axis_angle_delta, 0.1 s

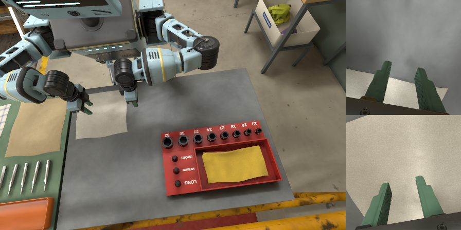R 421 -107 74, -2 7 -100, -100 -3 1, 36. L 415 111 75, 1 -6 -100, 100 2 1, 35. Base. Camera 833 275 775, -42 0 -91, 12 99 -6

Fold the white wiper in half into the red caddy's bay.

right position: 0.0 0.0 0.0
left position: 0.0 0.0 0.0; rotation: -0.03 -1.00 0.09 0.1
base: -0.2 -2.3 0.0
